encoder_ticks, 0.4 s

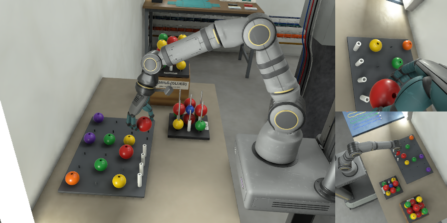R joints 17 22 11 97 6 47 -47, 499 -38 168, -26 -25 -93, 77 53 -36, 45, tips 13 11 104, 18 68 106, 3 68 105. Torso joints 572. Base. Camera 396 811 747, 3 -85 -53, -100 -6 4
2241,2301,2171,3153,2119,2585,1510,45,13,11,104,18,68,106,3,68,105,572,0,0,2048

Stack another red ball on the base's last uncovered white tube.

2415,2140,2123,3278,2248,2668,1301,30,13,27,102,17,59,105,3,60,104,572,0,0,2048
